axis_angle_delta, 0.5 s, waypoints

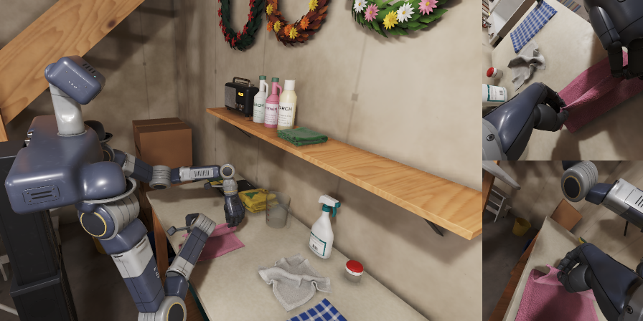R 377 75 85, 6 34 -94, 17 92 35, 0, tips 15 46 121, 21 59 125, 4 58 126, -12 53 121, -28 55 109. L 552 74 87, 1 31 -95, 2 95 31, 0, tips 17 -46 122, 19 -61 126, 3 -55 124, -12 -52 122, -28 -54 109. Base. Camera 59 -837 794, 48 80 -37, 86 -50 3

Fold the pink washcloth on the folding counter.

right position: 0.0 -4.0 -3.0; rotation: 0.99 -0.17 0.03 9.0; thumb: 0.4 2.3 -1.3; index: -0.1 -1.9 -0.8; middle: 0.1 -1.0 -0.5; ring: 0.0 0.1 0.0; little: 0.0 0.1 0.0
left position: 0.0 -4.0 -3.0; rotation: 1.00 -0.03 0.00 8.2; thumb: 0.3 -2.5 -1.4; index: 0.1 2.1 -0.9; middle: 0.1 0.8 -0.4; ring: 0.0 0.0 0.0; little: 0.0 0.0 0.0
base: 0.0 -0.1 0.0
